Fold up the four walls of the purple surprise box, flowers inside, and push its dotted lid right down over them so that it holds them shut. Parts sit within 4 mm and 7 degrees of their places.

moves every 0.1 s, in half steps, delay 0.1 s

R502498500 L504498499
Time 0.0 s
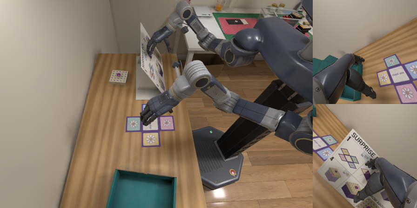C555 R514642439500600500404500471096t515488623i521606624m504606625r487607622l472604602e590643471 L512638334500600500596500529096t515512623i521394624m504394625r487393622l472396602e589641355

Lt507496501i500497499m500499500
R504498497 Lt537473501i501491496m500491499r500496499
R504498497 L502500498t557443487i503475486m500478495r498487495l497496497
Lt549419467i505470479m500461483r496472485l494491493
Lt510414453i505473478m500465479r496470480l490484486
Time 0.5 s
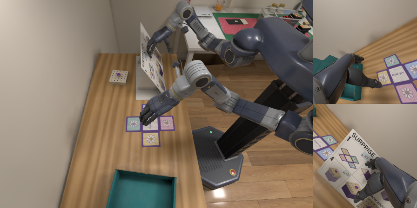C555 R515642439501600500404500471096t515488623i521606624m504606625r487607622l472604602e590643471 L512638334500600500596500529081t565474619i523378616m504377622r486384618l471394602e589641355

Lt486440464l491484485
Lt480469481i501495495m500492492l494492492
Lt488490495i500497497m501500500
Lt493502506i501506505m500525518r500511509l499502501
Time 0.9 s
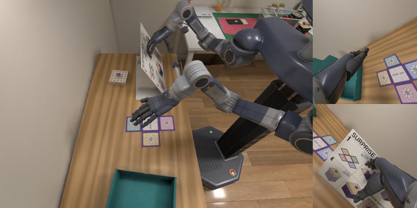C555 R515642439501600500404500471096t515488623i521606624m504606625r487607622l472604602e590643471 L512638334500600500596500529030t561400576i526361603m504348603r483358600l461381590e589641355

Lt491511513i502516512m501582518r503557521l503526514
Lt485518516i502525517m501606477r506597494l512566505
Lt479518512i502519511m501578442r506586451l516577471
Lt483510505m501529446r504544440l511550452
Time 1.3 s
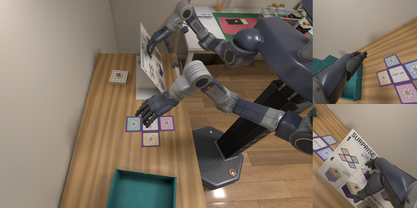C555 R514642439501600500404500471096t515488623i521606624m504606625r487607622l472604602e590643471 L512638334500600500596500529000t546412592i529381617m505449605r488441611l471432604e589641355

Lt491505501i500506503
Lt497502500m500499493r500499489l503499484
Lt500503501r500499497l501498494
Rt507504501i500503499m500501500 Lt500503501l500499497
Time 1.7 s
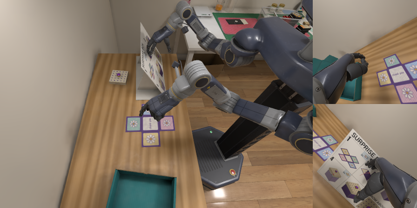C555 R515642439501600500404500471096t515488623i521606624m504606625r487607622l472604602e590643471 L512638334500600500596500529000t533420594i529389621m506460565r490463560l478463557e589641355

Rt537527501i501509496m500509499r500504499 Lr500500499
Rt558557487i503525486m500522495r499513495l497504497 Ll500500499
Rt549581467i505530479m500538483r497528485l494509493
Rt509586453i504527478m500536479r496531480l490516486
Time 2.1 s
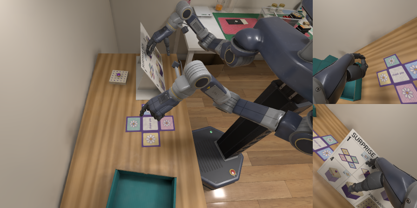C555 R515642439501600500404500471080t566526619i523622616m504621623r487616619l471606602e590643471 L512638334500600500596500529000t533422595i529390621m505459564r490462559l478462555e589641355

Rt485560464r496521484l491516485
Rt481531481i501505495m500503497l494508492
Rt489510495i501502497m500497503
Rt496497506i502494505m500465520r501488510l499498501
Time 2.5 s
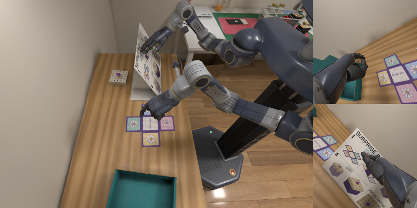C555 R515642439500600500404500471028t561600576i526639603m504649607r482642600l461619590e590643471 L512638334500600500596500529000t533422595i529390621m505459564r490462559l478462554e589641355

Rt491489513i502484512m501415509r504440521l503474514
Rt483483516i503482513m501399466r507402493l512434505
Rt476484511i502481510m501432439r506415450l516423471
Rt482490504i501489504r505458440l511450452
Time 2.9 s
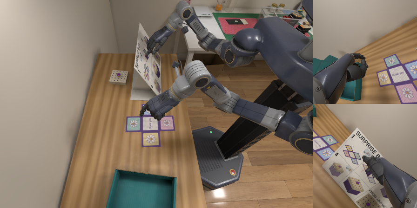C555 R515642439501600500404501471000t546588592i528618619m505547599r487558610l471568604e590643471 L512638334500600500596500529000t533422595i529390621m505459564r490462559l478462554e589641355

Rt492495501i500494501
Rt499498499i500499499m500501494r500501489l503501483
Rt500497501m500501498r500501497l501502494
R502494500t500497501 L502494500
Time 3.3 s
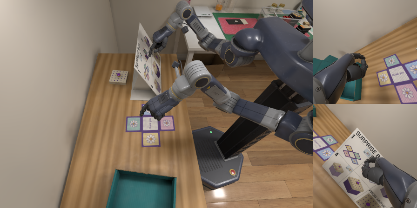C555 R515642439500600500404500471000t533581593i529609621m505540564r490537560l478537556e590643471 L512638334500600500596500529000t533422595i529390621m505459564r490462559l478462554e589641355

R502486500t501498501e500488500 L502486500e500488500
R504474497t500499500e500476500 L504474497e500476500
R504462497e500466500 L504464497e500464500
R504454497e498458500 L504454499e498456500
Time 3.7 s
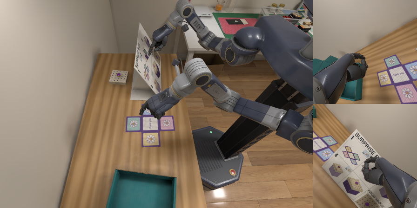C555 R515638439501600500404500471000t534578594i529609621m505540564r490538559l478538555e590638471 L512634334500600500596500529000t533422595i529390621m505459564r490462559l478462554e589636355

R502448500t499500500e496452501 L504448499e496452501
R502452500e496456501 L502452498e498456498
R502458498e498460498 L502458498e500458498
R502456498e500458500 L504456499e500458500
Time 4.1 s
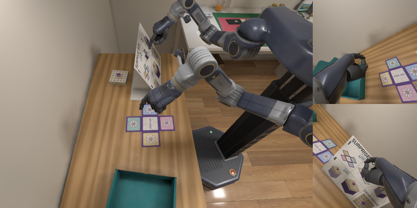C555 R514629439500600500404500471000t533578594i529609621m505540564r490538559l478538555e589630471 L512625334500600500596500529000t533422595i529390621m505459564r490462559l478462554e589628355

R504454499e500458500 L504456499e500456500
R504456499e500458500 L504456497e500456500
R504458497e500460500 L504456497e500458500
R502458498e498460500 L502458500e498458500
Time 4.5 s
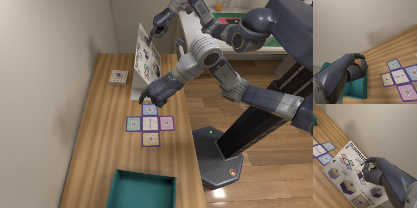C555 R514618439501600500404500471000t532578594i529609621m505540564r490538559l478538555e589618471 L512614334500600500596500529000t533422595i529390621m505459564r490462559l478462554e589616355

R502460500e500462500 L502462500e500462500
R504460499e500464498 L504462497e500462500
R504460499e500462498 L504460497e500460500
R504458497e500460500 L504458499e500460500
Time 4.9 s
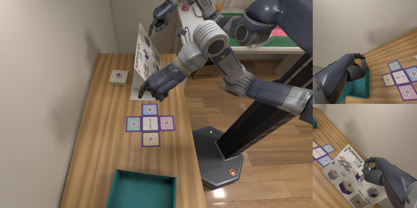C555 R514609439501600500404500471000t532578594i529609621m505540564r490538559l478538555e589610471 L512606334500600500596500529000t533422595i529390621m505459564r490462559l478462554e589608355

R504460497e500460500 L502460500e500460498
R502460498e500462500 L502460498e500460498
R502464500e502464498 L504464497e502464500
R504474499e504472497 L504474497e504472499
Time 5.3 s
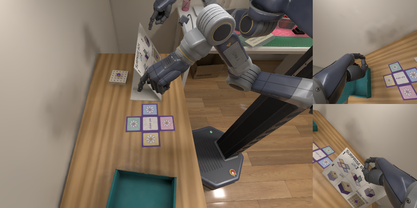C555 R514602439500600500404500471000t532578594i529609621m505540564r490538559l478538555e589603471 L511598334500600500596500529000t533422595i529390621m505459564r490462559l478462554e589601355

R504486499 L504488499
hold
hold
hold
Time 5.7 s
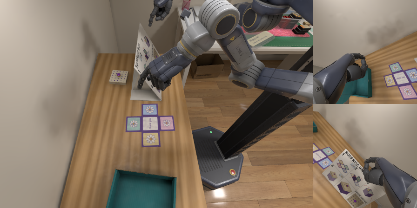C555 R515599439501600500404500471000t532578594i529609621m505540564r490538559l478538555e590600471 L512595334500600500596500529000t533422595i529390621m505459564r490462559l478462554e589598355

hold
hold
B500498506
B500492518
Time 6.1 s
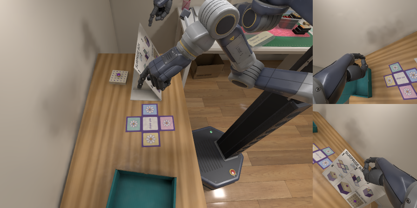C555 R514598438500600500405500470000t532578594i529609621m505540564r490538559l478538555e589599471 L512595333500600500595500530000t533422595i529390621m505459564r490462559l478462554e589598355

B499485534
B499479548
B500474559
B500470566
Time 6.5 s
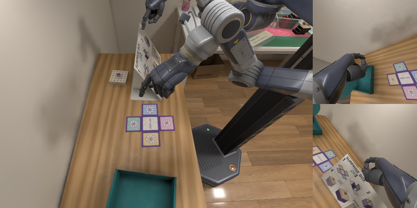C555 R502598429500600500410500457000t532578594i529609621m505540564r490538559l478538555e572600471 L514595324500600500590500543000t533422595i529390621m505459564r490462559l478462554e588598356

B500470569
B500471567
B500474561
B500478551
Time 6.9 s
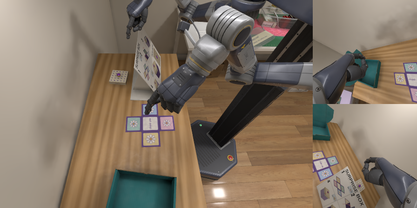C555 R486599411501600500420501440000t532578594i529609621m505540564r490538559l478538555e546599467 L519595311500600500580500560000t533422595i529390621m505459564r490462559l478462554e585598357

B500484538
B499490522
hold
hold
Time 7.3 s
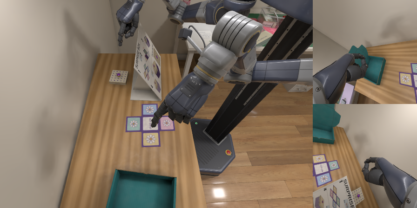C555 R481599404501600500425501434000t532578594i529609621m505540564r490538559l478538555e537599464 L522595307500600500575500566000t533422595i529390621m505459564r490462559l478462554e584598358

hold
hold
hold
hold
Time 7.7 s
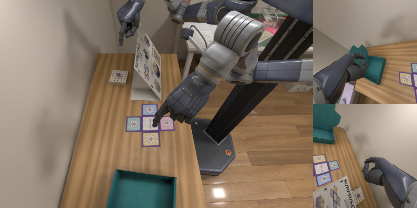C555 R482598404500600500425500434000t532578594i529609621m505540564r490538559l478538555e538599464 L522595307500600500575500566000t533422595i529390621m505459564r490462559l478462554e584598358

hold
hold
hold
hold
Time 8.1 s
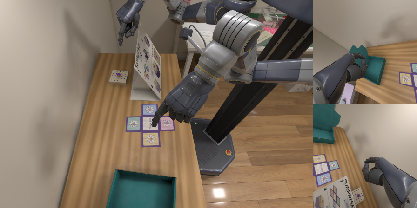C555 R482599404501600500425500434000t532578594i529609621m505540564r490538559l478538555e538599464 L522595307500600500575500566000t533422595i529390621m505459564r490462559l478462554e584598358

R538518484501512496500 L502524529500516500500
R575538470502522490500 L501550560500532500500
R590546465503526488500 L503560568500538500500
R590546465501528488500e517526496 L503560566500538502500
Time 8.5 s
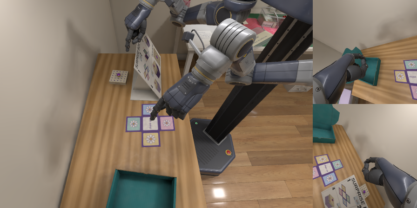C555 R492604400505600501418505443000t532578594i529609621m505541564r490538559l478538555e540603464 L521602315501600500585500553000t533422595i529390621m505459564r490462559l478462554e588602360

R586550464501528488500e514526493 L501566560500538500500
R580556465503528488500e509530486 L496574552502538500500
R571564465503528488500e510520492 L494582544502538500500
R565572465503528488500e511514498 L496588534500538500500
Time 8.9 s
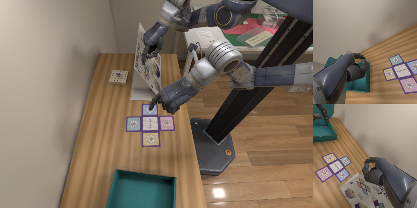C555 R512618391515599500408514464000t532578594i529609621m505541564r490538559l478538555e544610462 L520620329500600500597500523000t533422595i529390621m505459564r490462559l478462554e598615364

R556580470503528488500e512510503 L499594524500538500500
R547586474501530488500e515512499 L496598516502536502500
R538592476501530486500e514520493 L496600507502536502500
R532596475503530486500e504516493 L495602503500538500500
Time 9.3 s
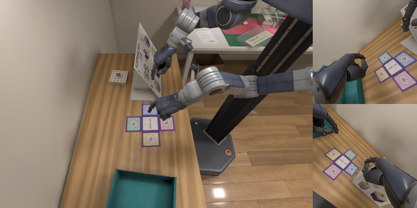C555 R521635386523597497404522483000t532578594i529609621m505541564r490538559l478538555e546612462 L519639333500600500600500498000t533422595i529390621m505459564r490462559l478462554e604623361

R526598477503530488500e505516489 L492604498500538500500
R521600478503530488500e501516488 L491604496502536500500
R517600479501530488500e497514485 L491604496502538502500
R515600481501530488500e505524479 L491604496500538502500
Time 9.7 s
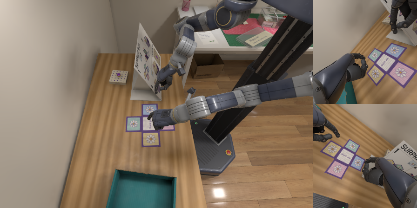C555 R527659380532594492406533508000t532578594i529609621m505541564r490538559l478538555e546617459 L517665333500600500594500466000t533422595i529390621m505459564r490462559l478462554e608630352

R514600483503532488500e515538471 L489604495500538502500
R515596481503530488500 L488600497502536502500
R510582484502526490500 L490584498500530502500
R507564487502520492500 L492564498500524502500
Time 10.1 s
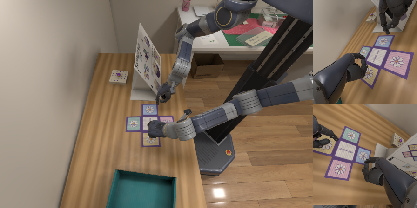C555 R529680376538591486413541529000t532578594i529609621m505541564r490538559l478538555e550625452 L514687332500600500582500443000t533422595i529390621m505459564r490462559l478462554e603629344

R505534495 L496534501500514502500
R504508499
L502498500500500500500
hold
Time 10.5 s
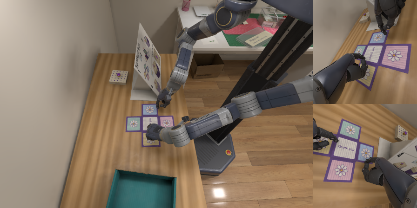C555 R530685375539591485415542533000t532578594i529609621m505541564r490538559l478538555e551627451 L513691332500600500578500438000t533422595i529390621m505459564r490462559l478462554e601628342

hold
L502498498
hold
L504496499
R504498499500502500500
hold
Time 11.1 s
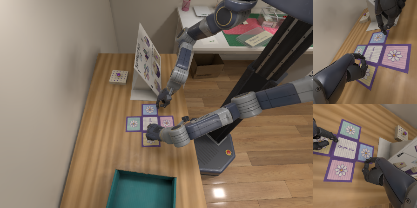C555 R530685375539591485415542533000t532578594i529609621m505541564r490538559l478538555e551627451 L513691332500600500578500438000t533422595i529390621m505459564r490462559l478462554e601628342

hold
R502498500
hold
L502504500
R502500502498498500500 L502516500
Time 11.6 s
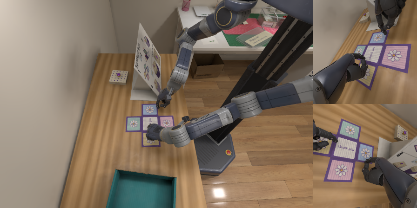C555 R530685375539591485416542534000t532578594i529609621m505541564r490538559l478538555e551627450 L513691332500600500578500438000t533422595i529390621m505459564r490462559l478462554e601628342

R501500504 L502526500
L503528503
L503520503
hold
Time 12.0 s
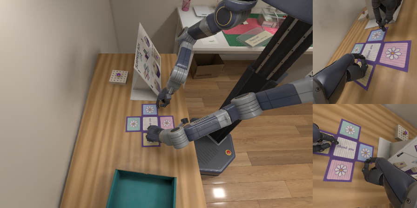C555 R530685376540590484416543532000t532578594i529609621m505541564r490538559l478538555e552626451 L513696332500600500578500438000t533422595i529390621m505459564r490462559l478462554e601628340

L512506492
L523506479498500500500
L532504466e516512504
L537502463
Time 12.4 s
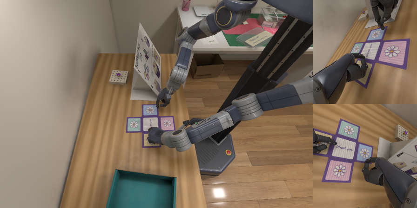C555 R530685376540590484416543532000t532578594i529609621m505541564r490538559l478538555e552626451 L515697329499600500579501438000t533422595i529386620m505459564r490462559l478462554e602629340

L539502464i499505502
L538502466
L538502466i499506502
L537504463i499506502
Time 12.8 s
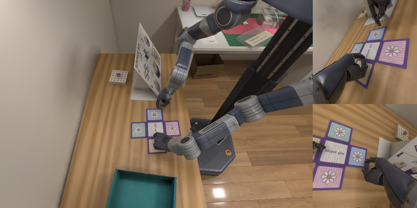C555 R530685376540590484416543532000t532578594i529609621m505541564r490538559l478538555e552626451 L524697321499600500579501438000t533422595i529387620m505459564r490462559l478462554e607633340

R502506498 L529504472i499507502
R503520497 L515506487i499507502
R503528497 L507506497
R502528498 L504506499
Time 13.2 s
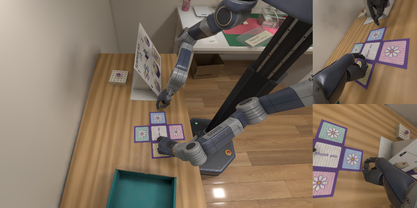C555 R530689375540590484416543532000t532578594i529609621m505541564r490538559l478538555e552627451 L526697318498600501579502438000t533422595i529388620m505459564r490462559l478462554e609634339

R502518498
R504510501 Li500507503
R504510501500500498500i501502500 Li500508503
hold
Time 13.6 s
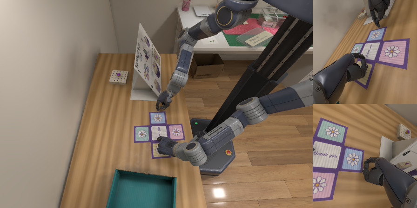C555 R530690375537591484415540533000t532578594i528608622m505541564r490538559l478538555e552627451 L526697318498600501579502438000t533422595i529388620m505459564r490462559l478462554e609634339

Ri501503499 Li499509504
R500506498499498494500 Li499510504
R493504494499496494500
R492502488499496496500i502505498 L504508499
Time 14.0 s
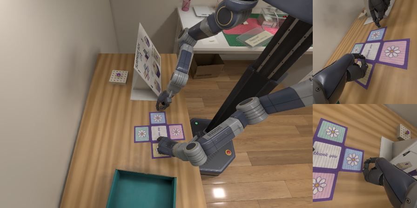C555 R529690375538591485414541532000t532578594i527607622m505541564r490538559l478538555e552627450 L526697318498600501579502438000t533422595i529389621m505459564r490462559l478462554e609634339

R499502479499496496500
R502500480i503505498
R505496489i503503499 Li499509503
R503490495
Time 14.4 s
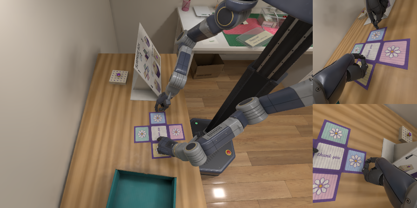C555 R529690372539591486414541531000t532578594i527613620m505541564r490538559l478538555e551629448 L526697318498600501579502438000t533422595i529390621m505459564r490462559l478462554e609634339

R503482495i504499500
R503476495496498499500i504499500
R503472495490498500500i504498501
R502468492484498498500i504496501 Li499508502
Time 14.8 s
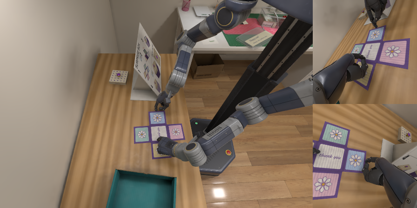C555 R529686372540590484415543531000t532578594i528615619m505541564r490538559l478538555e551629448 L526697318498600501579503438000t533422595i529390622m505459564r490462559l478462554e609634339

R502464490480498498500i504495502
R504460484478498499500i504494502e504482528
R507460479476498499500e500478527 Li500507502
R508466475476492499500i505493502
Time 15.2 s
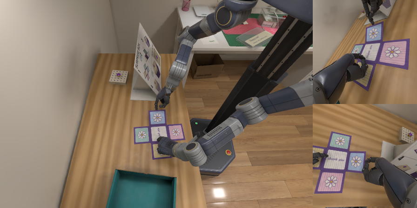C555 R528678370540587472415547525000t532578594i528613620m505541564r490538559l478538555e552626453 L526697318498600501579503438000t533422595i528392622m505459564r490462559l478462554e609634339

R508472473479482503500 Li501506502
R510480472484476507500i505493502
R512492472488476506500
R512502474489478504500i503494502 Li502505501
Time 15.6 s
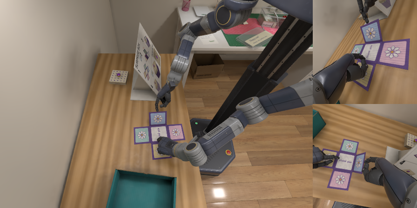C555 R529672366539585465411544510000t532578594i531610621m505541564r490538559l478538555e553623456 L526697317498600501579503439000t533422595i528392622m505459564r490462559l478462554e609634338

R512508476491478504500
R509512477495478503500i498495502
R510514476498478502500i496496502 Li501506502
R508514475500478502500i495498502 Li501505502
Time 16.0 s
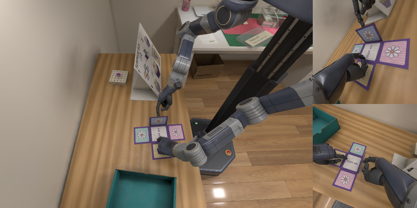C555 R530673360539586467408539492000t532578594i532605623m505541564r490538559l478538555e551622456 L526697317498600501579503439000t533422595i529391621m505459564r490462559l478462554e609634338

R504504474499480506500i497504499
R503506478498480508500 Li500506502
R503510478498480508500i498503499
R502514480500480508500i499502499 Li501505502
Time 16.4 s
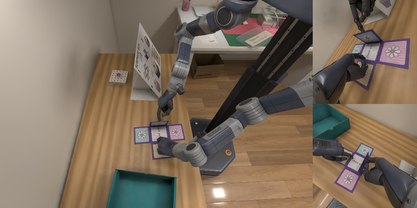C555 R530675355539588472409534478000t532578594i529609622m505541564r490538559l478538555e547622454 L526697317498600501579503439000t533422595i529391621m505459564r490462559l478462554e609634338

R502514480500482508500 Li501505502
R501516480498482508500
R500520484498480510500
R499524487498480510500
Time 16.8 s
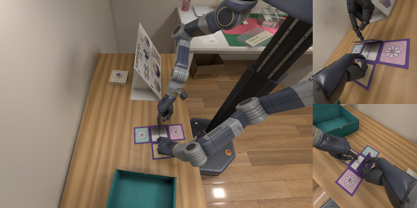C555 R530679351537590477411528464000t532578594i529610621m505541564r490538559l478538555e544622451 L526697317498600501579503439000t533422595i529391622m505459564r490462559l478462554e609634339

R499524487498482508500 Li501504502
R497528487500480510500
R496538489499474512500
R495536493498476510500 Li501503501
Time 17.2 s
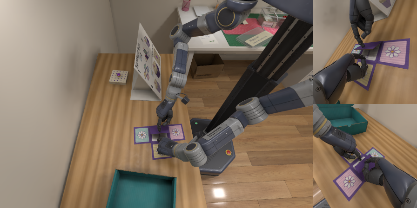C555 R529686349534592483416521449000t532578594i529610621m505541564r490538559l478538555e540621449 L526697317498600501579503439000t533422595i529391622m505459564r490462559l478462554e609634339

R498522498499484506500
R499498504503488505500
R497472514507486506500
R492454525510484508500 Li500503501
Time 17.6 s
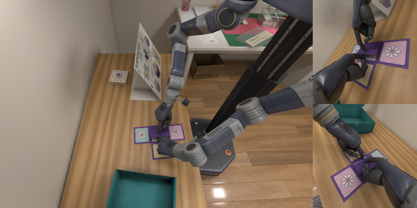C555 R528687350532594488422519440000t532578594i529610621m505541564r490538559l478538555e536617449 L526697317498600501579503439000t533422595i529391622m505459564r490462559l478462554e609634339

R491448539515482507500e457438517
R491452551515480505500e460426524 Li500503501
R489460559515478505500e471424528
R488472561513480505500e484430527
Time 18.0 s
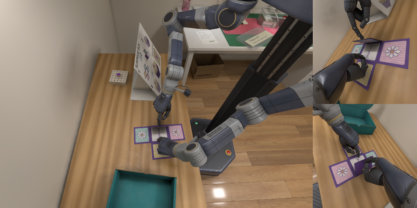C555 R525677361527596503431521431000t532578594i529610621m505541564r490538559l478538555e529603455 L526697317498600502579503439000t533422595i529390622m505459564r490462559l478462554e609634339

R491484559513484505500e492438527 Li501503500
R507488561512482503500
R535488563508480502500
R564490551506478501500 L505500503497500495500i500504501
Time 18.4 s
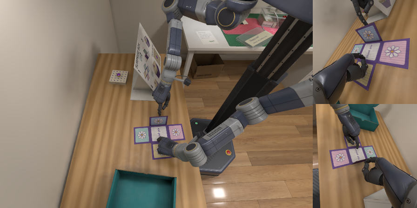C555 R527674375523596514440525424000t532578594i529610621m505541564r490538559l478538555e530590462 L526697317498600501579503439000t533422595i529390621m505459564r490462559l478462554e609634339

R585498523508478502500 L505486507497498495500i500504502
R592508494508476502500 L508478494497496497500i500504502
R589514471508476502500 L518484467i500499500
R577520452507476504500 L521498462i500497499
